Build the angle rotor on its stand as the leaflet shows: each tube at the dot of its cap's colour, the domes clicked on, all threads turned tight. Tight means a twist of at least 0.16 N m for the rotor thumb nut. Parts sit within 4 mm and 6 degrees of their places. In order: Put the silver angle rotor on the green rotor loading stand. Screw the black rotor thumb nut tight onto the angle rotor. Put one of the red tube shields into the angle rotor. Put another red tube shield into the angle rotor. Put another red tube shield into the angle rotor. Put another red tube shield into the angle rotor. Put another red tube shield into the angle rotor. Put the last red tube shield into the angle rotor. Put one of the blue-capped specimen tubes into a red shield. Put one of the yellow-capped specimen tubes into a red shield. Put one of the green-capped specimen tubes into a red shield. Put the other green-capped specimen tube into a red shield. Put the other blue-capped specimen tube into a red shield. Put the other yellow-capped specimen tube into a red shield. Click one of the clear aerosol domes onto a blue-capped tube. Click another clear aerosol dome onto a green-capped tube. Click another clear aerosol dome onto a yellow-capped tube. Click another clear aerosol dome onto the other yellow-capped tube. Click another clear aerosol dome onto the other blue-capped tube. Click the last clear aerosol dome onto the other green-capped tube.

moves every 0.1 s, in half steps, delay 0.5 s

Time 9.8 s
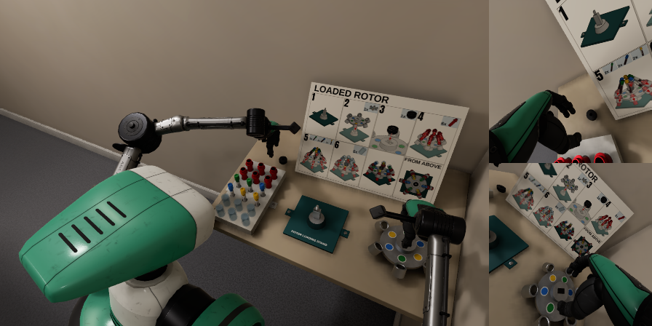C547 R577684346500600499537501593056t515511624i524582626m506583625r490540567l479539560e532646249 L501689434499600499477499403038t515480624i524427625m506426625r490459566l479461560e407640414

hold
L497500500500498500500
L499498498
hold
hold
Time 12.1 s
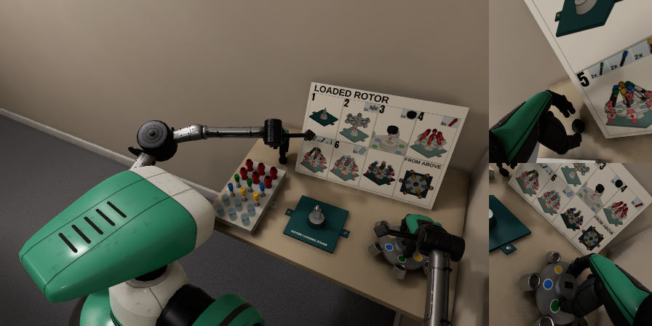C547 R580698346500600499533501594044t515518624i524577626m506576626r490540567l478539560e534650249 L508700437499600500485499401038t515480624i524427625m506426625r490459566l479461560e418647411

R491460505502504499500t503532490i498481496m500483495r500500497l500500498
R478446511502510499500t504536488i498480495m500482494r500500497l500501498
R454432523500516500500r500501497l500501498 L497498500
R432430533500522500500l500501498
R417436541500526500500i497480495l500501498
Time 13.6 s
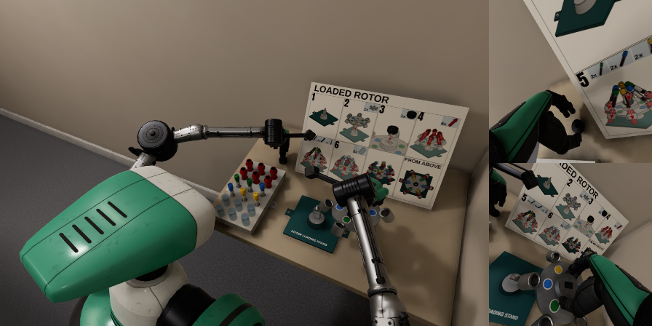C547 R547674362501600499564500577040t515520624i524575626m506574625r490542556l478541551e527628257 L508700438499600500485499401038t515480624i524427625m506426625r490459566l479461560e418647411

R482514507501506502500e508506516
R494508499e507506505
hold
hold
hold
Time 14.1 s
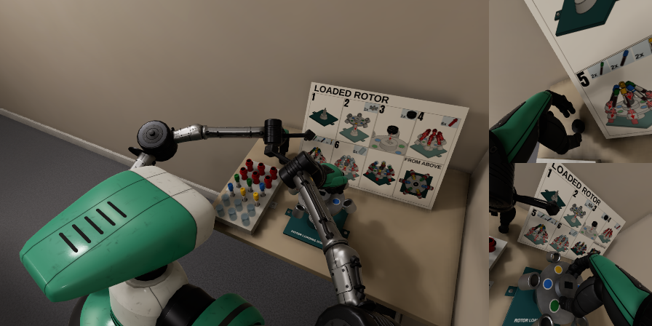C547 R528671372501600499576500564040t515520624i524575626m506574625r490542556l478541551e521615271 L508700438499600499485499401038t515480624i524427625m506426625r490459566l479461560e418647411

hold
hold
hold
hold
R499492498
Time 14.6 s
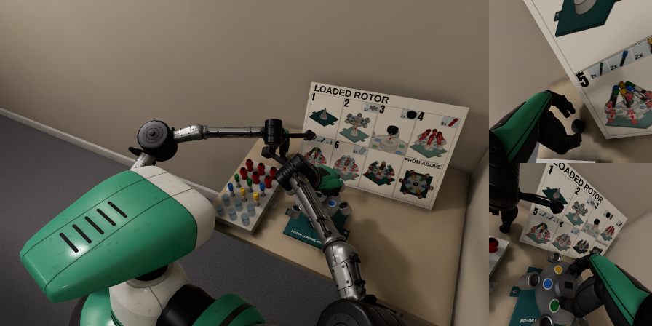C547 R527674372500600499578500563040t515520624i524575626m506574625r490542556l478541551e522616273 L508700438499600499485499401038t515480624i524427625m506426625r490459566l479461560e418647411

hold
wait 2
R502500499
R503506497500498500500
R502518496
R500530497
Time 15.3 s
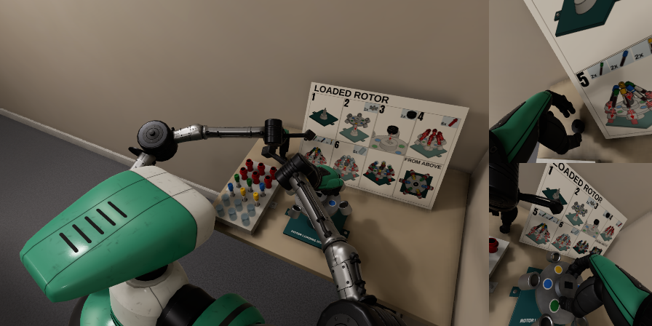C547 R527673372500600499578500563040t515520624i524575626m506574625r490542556l478541551e522616272 L508700438499600499485499401038t515480624i524427625m506426625r490459566l479461560e418647411

R499540498e518520506
R497544500e528530508
R499546498
R499546498t502528492i498485497m499486496r500501500
R499532498t500510498i499495499m500495499
R499520498t500499500i500501500m500501500r500499500
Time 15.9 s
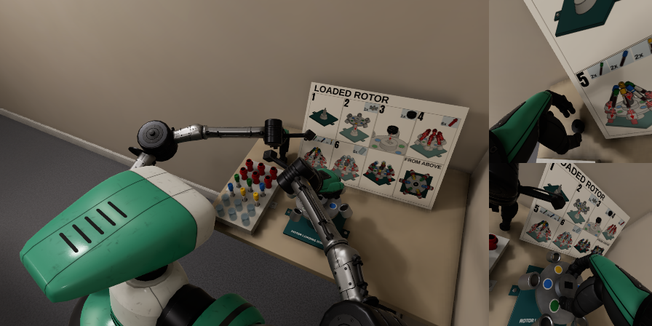C547 R527678372500600499577501564040t515520624i524575626m506574625r490542556l478541551e523617272 L508700437499600499485499401038t515480624i524427625m506426625r490459566l479461560e418647411

Rt500499500i500501500r500499500
R499500498t500499500i500502500m500502500
R499500498t500499500i500502500m500502500
Rt500494500i500505500m500505500r500500501l500499501
Rt500492500i500507500m500508500r500498503l501498503
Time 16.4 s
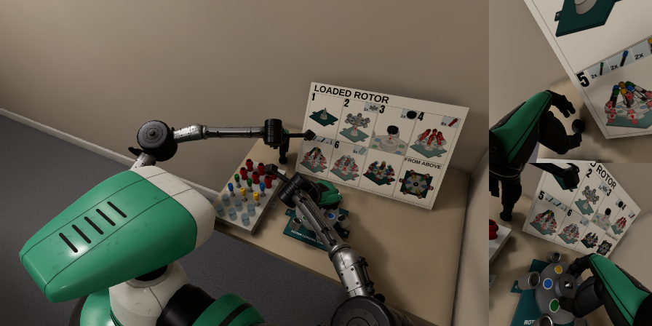C547 R527689372500600499577501564041t515519624i524575626m506574626r490543556l478541551e527622275 L508700438499600499485499401038t515480624i524427625m506426625r490459566l479461560e418647411

Rt500494500i500504500m500506500r500499506l500498505
Rt500498500m500504500r500499504
R500484500r500500503l500500502 L497504500
R502466499m500500499r500500502l501500502 L496512498
R525450495m500499500r500500502 L496520498
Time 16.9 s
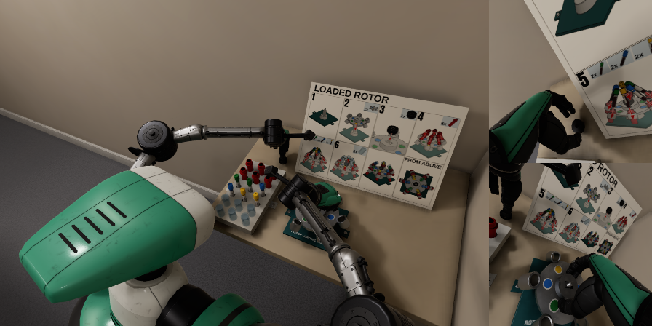C547 R527690372500600499577500564052t515514625i524581626m506579626r490541557l478541552e527622275 L508700437499600499485499401038t515480624i524427625m506426625r490459566l479461560e418647411

R556448490m500499500r500500502l500500502 L497522500t500499500
R587452485r500500502l500500502 L500522500t500495500i500504500m500504500
R601458481r500500502 L500518500
R606460480 Lt500496500i500504500m500504500
R606462480 Lt500496500i500504500m500504500
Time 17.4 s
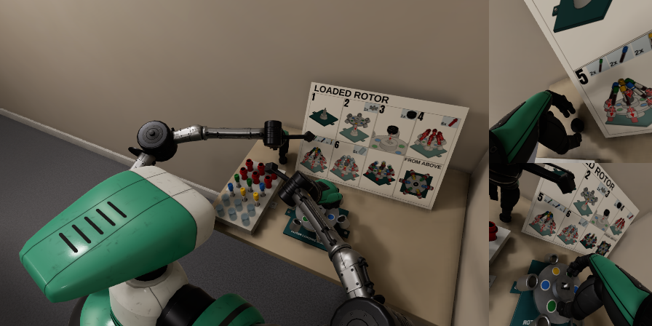C547 R528686372500600499577500564059t515510624i524583626m506584625r490540563l479539557e527621274 L508702437499600499485499401038t515480624i524427625m506426625r490459566l479461560e418647412

R604464481 Li500504500m500504500
R605466483 Lt500496500i500505500m500504500
R598468483500500497500 Lt500501500i500499500m500504500
R585470484 Lt500494498i500502499m500501499r500500499l500500499
R565476488 L499488498t501486496i499506498m500504498r500500497l500500497
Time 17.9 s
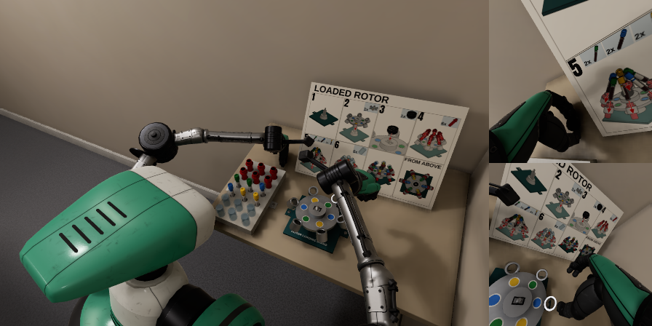C547 R550675368499600499577501564059t515510624i524583626m506584625r490540566l479539559e529626267 L507706437499600500485499401029t515475624i524431625m506431625r490459566l479461560e418649412

R548482492 L499470496500502500500t502479494i499509498m500507497l501500497
R527488495 L505452478500506500500i499510498m500509497r500500497e499476493
L513442453500512500500r500500497l501499497e503468487
L521440425500518500500t501483495i498510497e509464482
L524444410500520500500r500500497l500500498
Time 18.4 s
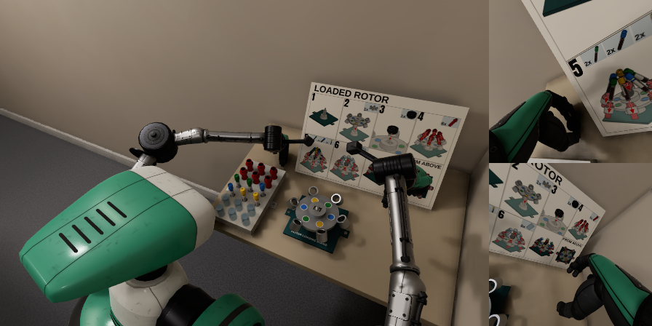C547 R574667363500600499577501564059t515510624i524583626m506584625r490540566l479539559e531629267 L507706437499600499485499401025t515473624i524434625m506434625r490459566l479461559e418649412

L526452403500520500500t501488497i499507498m500506498r500500497l500500498
L527452402500520500500i499506498l500500498
L529458398498520501500r499499497l500499498
L528460396498520501500e527476467
L528464396500520500500e530478464
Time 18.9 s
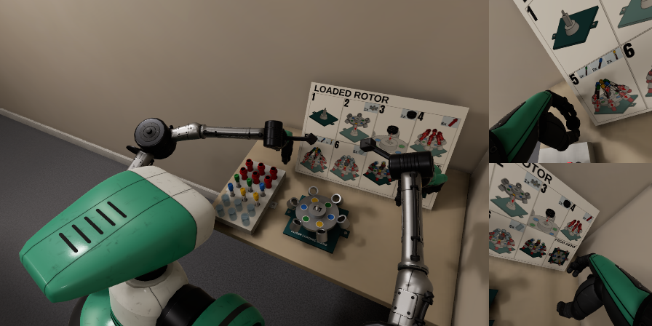C547 R579665363500600499577501564059t515510624i524583626m506584625r490540566l479539559e531629268 L510693427500600500475499403023t515472624i524434625m506434625r491460561l479460555e418643410

L527468395500520500500r500499499l500499499e529480463
L528474396500520500500e536486459
L528480399499518498500e536490459
L525488411499516498500r500498499e531490462
L519502429499512498500
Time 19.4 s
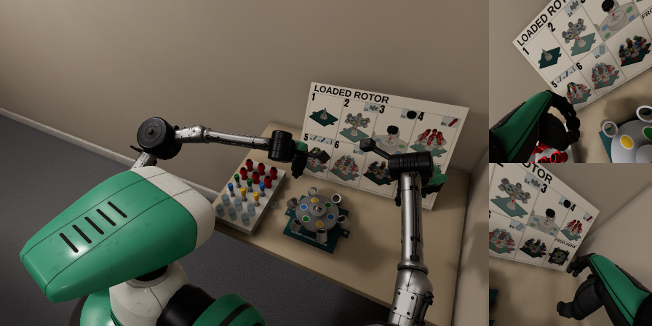C547 R579665363500600499577500564059t515510624i524583626m506584625r490540566l479539559e531629268 L518683402499600499459499409023t515472624i524434625m507434625r490459557l479459552e424638404

L514512457500510500500
L505522478
L501518494
L499508498
hold
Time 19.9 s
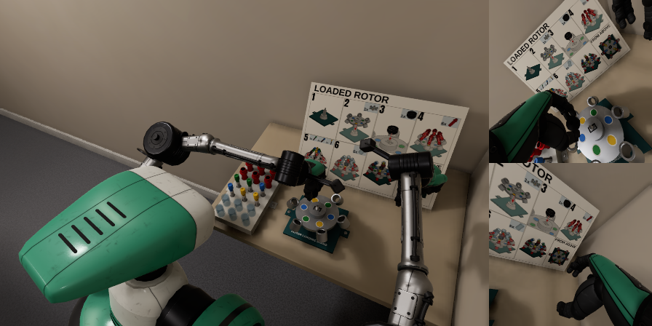C547 R579666363500600499577500564059t515510624i524583626m506584625r490540566l479539559e531629268 L525678377499600500446500416023t515472624i524434625m507434625r490457556l478458551e433634394

hold
hold
L504504502
L507510502502500499500e507514502
L506516501e511522504
L502520499e506522508
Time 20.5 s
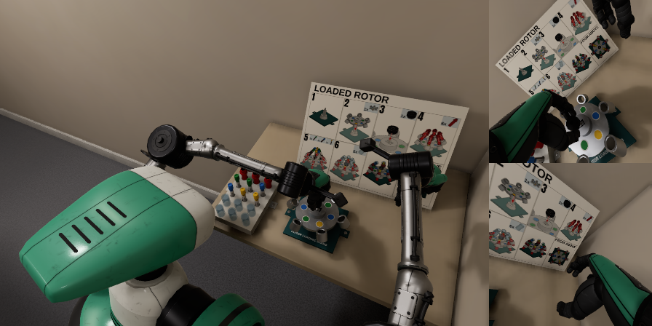C547 R579665363500600499577500564059t515510624i524583626m506584625r490540566l479539559e531629268 L526681373499600500443499418023t515472624i524434625m507434625r490457556l478458551e435635392

L500516500e502514506
L498510501502508499500t503487497m499506498e499508508
L498506501503544500500e477512535
L500502500501586502500m499506498
L498500501498610501500t501484495i499507498m500507497e447538570
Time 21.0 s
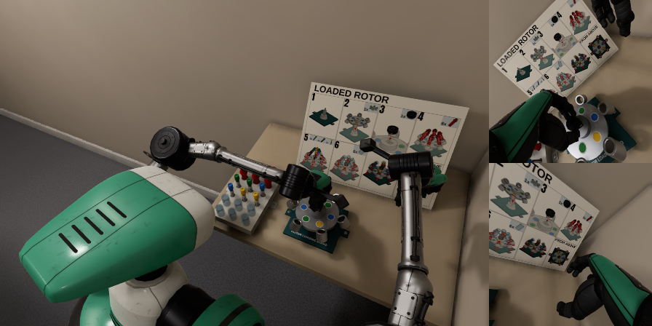C547 R579666363500600499577500564059t515510624i524583626m506584625r490540566l479539559e531629268 L527684373500600500443500418023t515472624i524434625m507434625r490457556l478458551e436637392

L500500503499608498500t501482495i499509498m500507497
L501500502500572497500t500481494
hold
L502500499500506500500
R502500499
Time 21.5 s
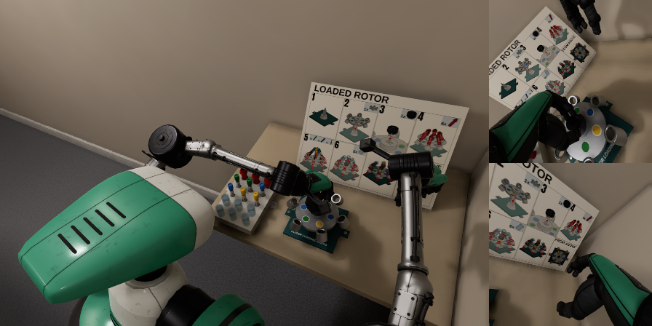C547 R579665363500600499577500564059t515510624i524583626m506584625r490540566l479539559e531629268 L527686373499600501416500445023t517472624i523434625m505435625r490457556l478458551e432641398

hold
L503500500t499491498i499505499m500503499
L507500502500494500500t499500500i500501500m500501500
L513500510500490500500t500501500i500499500m500499500
L519502520500488500500t500500499i500498500m500498500e514494488
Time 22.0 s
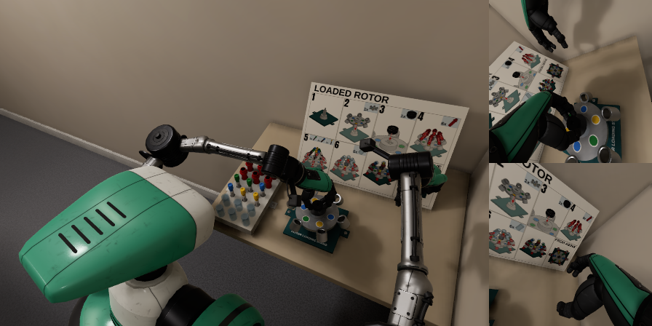C547 R579665363500600499577500564059t515510624i524583626m506584625r490540566l479539559e531629268 L526686373500600501401500484022t517472624i524434625m505436624r490457556l478458551e426648406

L525502526498488501500t500498499i500496500m500496500e515496487
L526502528500488500500t499496499i500496500m500496500e514500488
L528502521500490500500t498493499i500495500m500495500r500502504l500501503e517500486
L530502508500490500500t498489499i500496500m501495501r500501503
L530502496499488498500t501488499r500502506l501502506
L526500484500488497500t504488499r500501504
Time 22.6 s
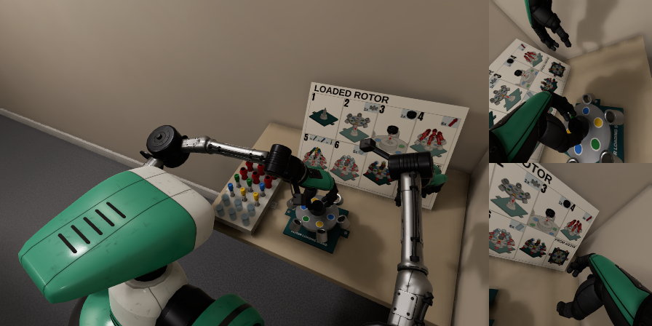C547 R579665363500600499577500564059t515510624i524583626m506584625r490540566l479539559e531629268 L528686375500600501402500479031t519481625i524434625m505435624r490457556l478458551e428647405

L515498477502488499500r500500504l500500503
L507498471500488500500t508496500r500500502l500500502
L497498471500488500500t508502501r500500502l500500502
L487500475500488500500t507506502
L477502482500488500500t504508502r500501502
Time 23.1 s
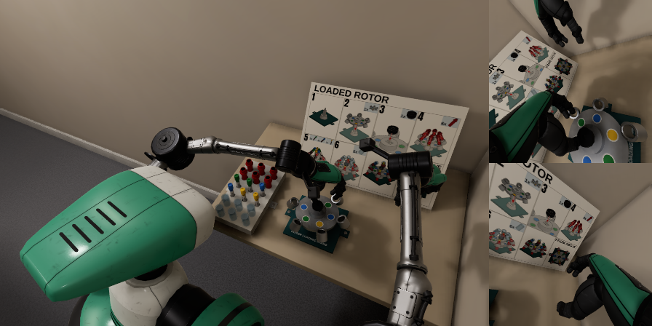C547 R579666363500600499577500564059t515510624i524583626m506584625r490540566l479539559e531629268 L534686379499600501404500471039t510481624i524427625m506428625r490458560l478460555e432647402

L472502492500488500500t501511502
L471502503500488500500t498512501
L473500515500488500500t495511501
L478500524498488501500t493508501
L486500530498488501500t492505500e488490507
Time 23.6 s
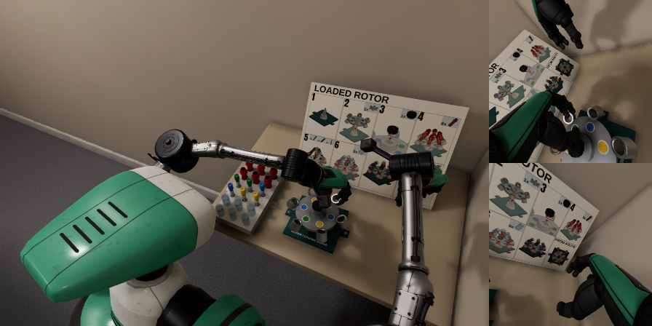C547 R579666363500600499577500564059t515510624i524583626m506584625r490540566l479539559e531629268 L536686374500600501408500462028t518470623i524427625m506427625r490459565l478461559e435646398

L496500532500490500500t491500500e494490502
L507500530500490500500t492496499e500494497
L513500525500488500500t494492499e508502494
L523502518500488500500t497490499
L525502505500490500500t501489499
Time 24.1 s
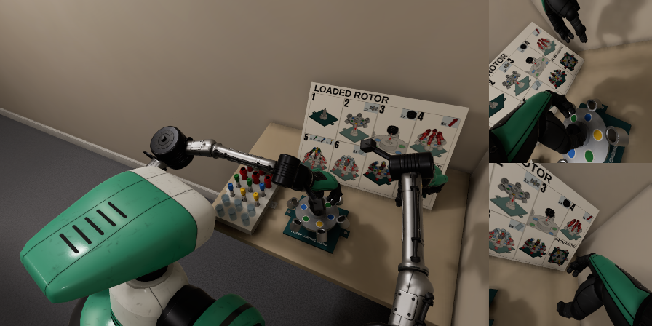C547 R579666362500600499577500564059t515510624i524583626m506584625r490540566l479539559e531629268 L530686374500600500412501453042t521484625i524427625m506427625r490460566l478461559e431644401

L526500494500490500500t504489500
L520500483500488500500t508490500
L515500474500488500500t510493500
L506502469500488500500t511498501
L496502470500488500500t510504502
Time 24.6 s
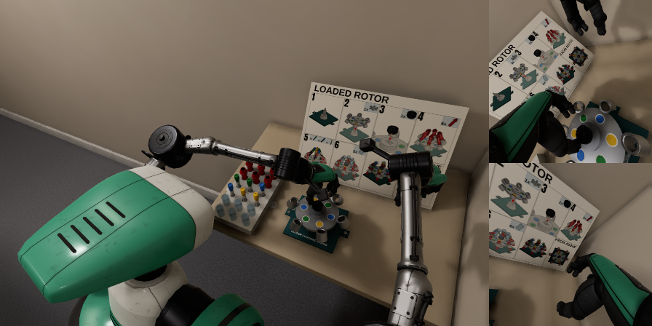C547 R579666363500600499577500564059t515510624i524583626m506584625r490540566l479539559e531629268 L531686381500600500416500445045t508487624i524427625m506427625r490460566l478461559e432644400

L482502476500488500500t507509502
L474500485500488500500t504511502
L471500493500488500500t500512502
L470500504500488500500t496512501
L473500515500490500500t494508500
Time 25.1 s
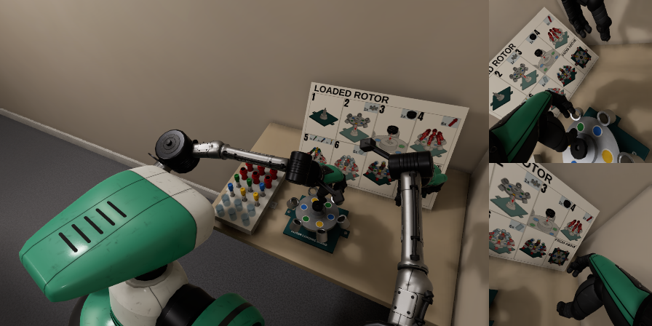C547 R579666363500600499577500564059t515510624i524583626m506584625r490540566l479539559e531629268 L536686378500600500421500438027t513469622i524427625m506427625r490460566l478461559e437644395

L480500522501490502500t492505500
L489500530501490502500t491501500
L499500530500488500500t492497500
L509500529500488500500t494493499
L516500523500488500500t497490499e510494487
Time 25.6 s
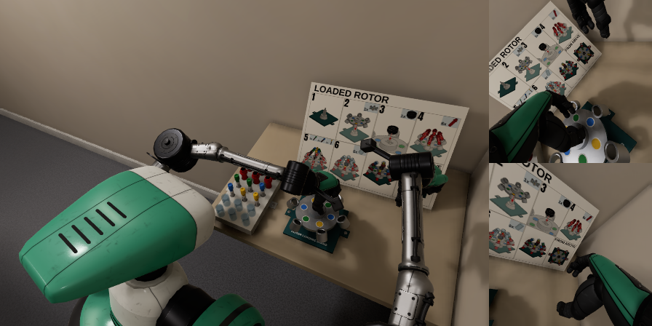C547 R579666363500600499577500564059t515510624i524583626m506584625r490540566l479539559e531629268 L531686375501600500428500431038t523480625i524427625m506427625r490460566l478461559e435642396

L523500515500490500500t500488499e517498480
L527498501500490500500t504487500e522500474
L523498496500492500500t508488500
L515498493499494498500t509493500
L505500493t510499500
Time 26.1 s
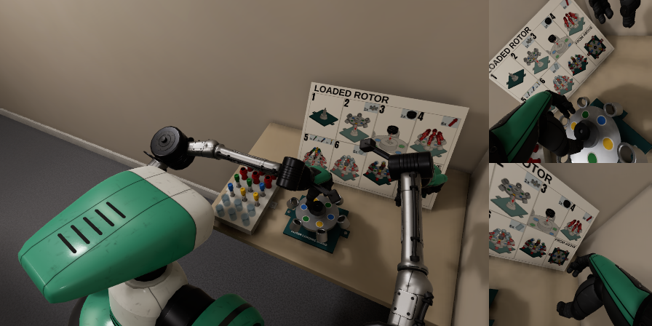C547 R579665363500600499577500564059t515510624i524583626m506584625r490540566l479539559e531629268 L528686380500600500434500425048t512490625i524427625m506427625r490460566l478461559e434642397

Lt507503501
L499500496500500500500t506506501
Lt505508502
Lt504510502
Lt503511502
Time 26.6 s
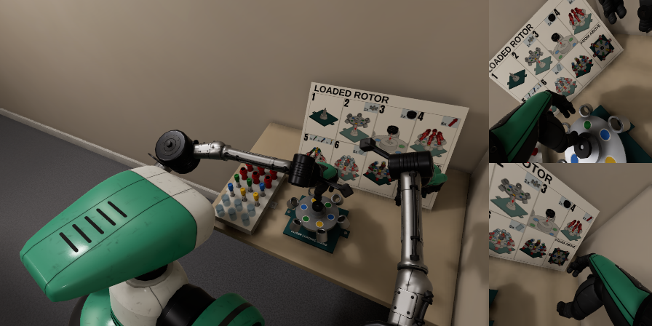C547 R579665363500600499577500564059t515510624i524583626m506584625r490540566l479539559e531629268 L533686382500600500440500420030t511472623i524427625m506427625r490460566l478461559e438642393

Lt502512501
Lt501513501
L501502489t500514501
L506502479t499515501
L507502471t499516501
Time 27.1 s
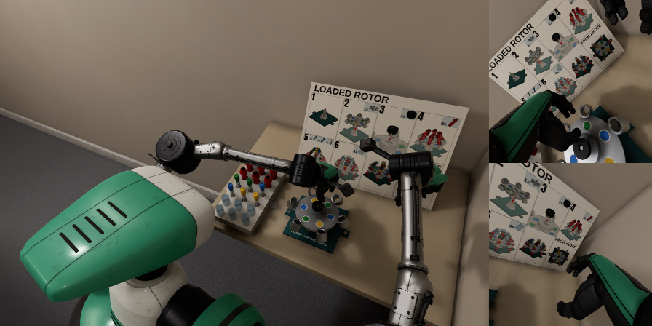C547 R579666363500600499577500564059t515510624i524583626m506584625r490540566l479539559e531629268 L533686383500600500440500420030t517472624i524427625m506427625r490460566l478461559e438642393

L502502465t499517501
L492502465t498519501
L481502471t496519501
L473500483t493513500
L473498496t495503500
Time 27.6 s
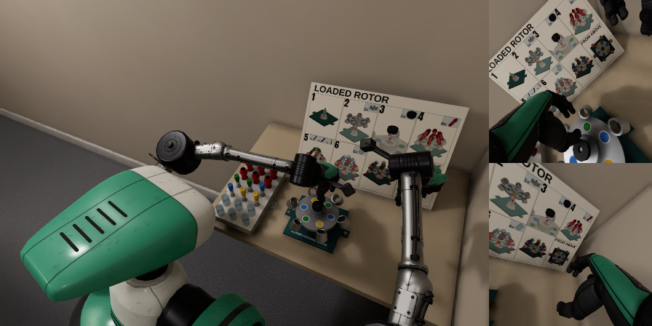C547 R579666363500600499577500564059t515510624i524583626m506584625r490540566l479539559e531629268 L534686382500600500441500420032t517474623i524427625m506427625r490460566l478461559e438642392

L475498505t499491500
L480500514t501488500
L485500520t501490500
L493500526t500491499
L504500530t499490499
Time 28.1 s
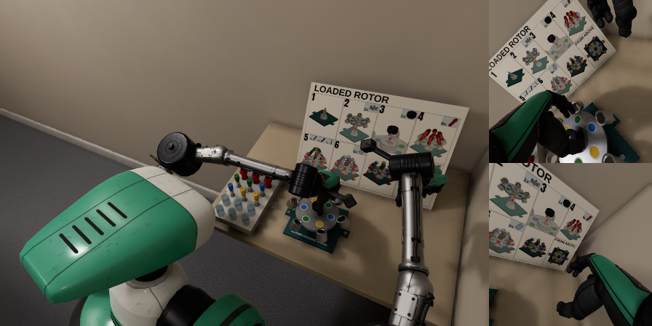C547 R579665362500600499577500564059t515510624i524583626m506584625r490540566l479539559e531629268 L532686375500600500440500420050t516492625i524427625m506427625r490460566l478461559e439642391

L516500528t499487499e500496497
L525500521t502485499e513500487
L529498507t506485499
L530500493t507490499
L526500481t508495500
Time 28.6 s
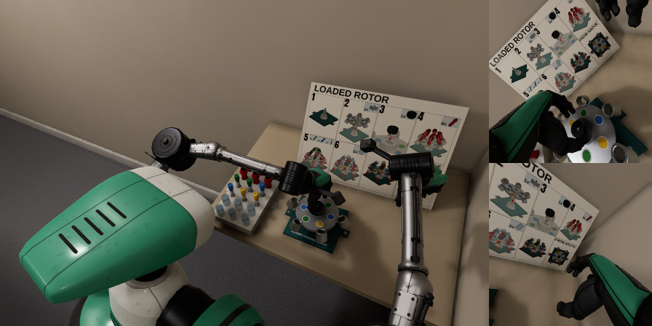C547 R579665362500600499577500564059t515510624i524583626m506584625r490540566l479539559e531629268 L527686378500600500440500420046t515488625i524427625m506427625r490460566l478461559e435642396

L518500475t508500500
L505500472t505504501
L496502470t503507501
L485500476t500509502
L477500482t498511502
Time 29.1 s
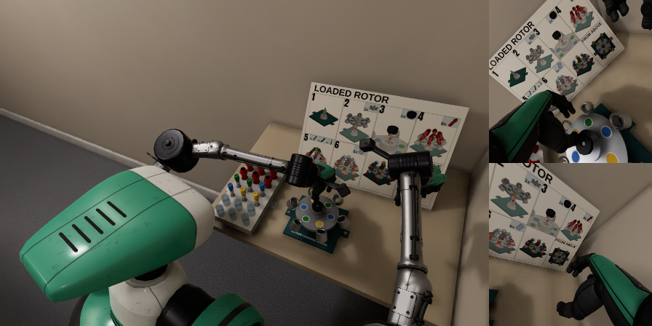C547 R579666363500600499577500564059t515510624i524583626m506584625r490540566l479539559e531629268 L532687383500600500440500420031t511473623i524427625m506427625r490460566l478461559e437642394

L472500495t495511502
L471500503t493510501
L474500516t492507500
L482500525t491503500e483492520
L492500530t492498499
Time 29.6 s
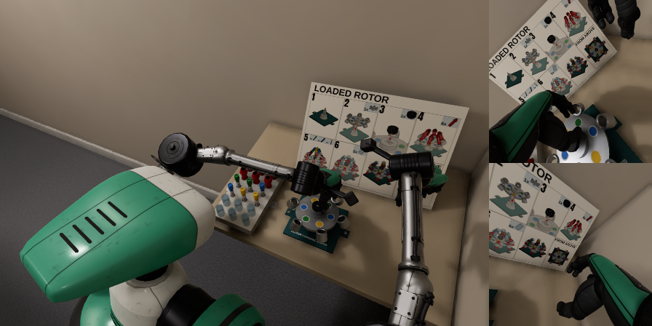C547 R579666363500600499577500564059t515510624i524583626m506584625r490540566l479539559e531629268 L534687376500600500440500420029t521471623i524427625m506427625r490460566l478461559e439642391

L502498530t493494499
L515498527t496491499
L522498521t499490499
L528500508t503489500
L529500497t507489500
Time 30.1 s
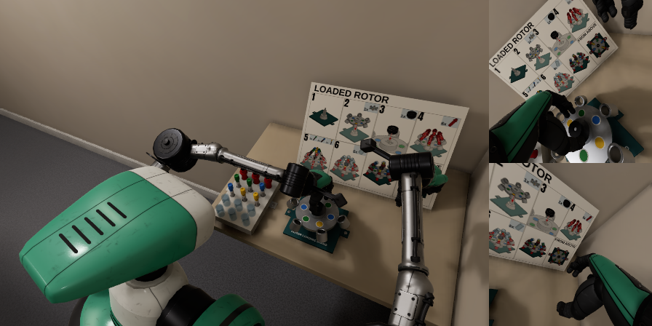C547 R579665363500600499577500564059t515510624i524583626m506584625r490540566l479539559e531629268 L528687377500600500440500420046t517488625i524427625m506427625r490460566l478461559e435641395

L527500483t510491500
L523502471t511496500
L521502459t511501501
L513502453t508507502
L490500456t503508502
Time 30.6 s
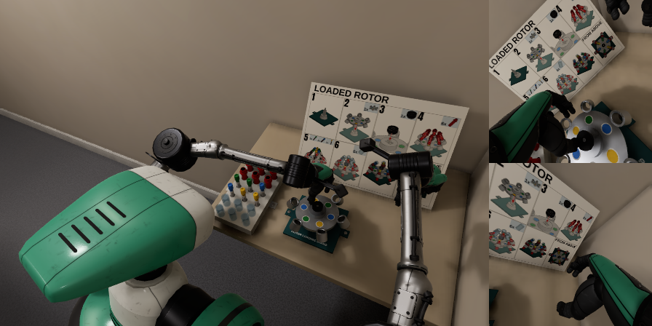C547 R579665363500600499577500564059t515510624i524583626m506584625r490540566l479539559e531629268 L530687383500600500440500420041t505483624i524427625m506427625r490460566l478461559e436642395

L466498471t498505501e486486514
L451498491t496503500e470482530
L453498506t497502500
L470498507
hold
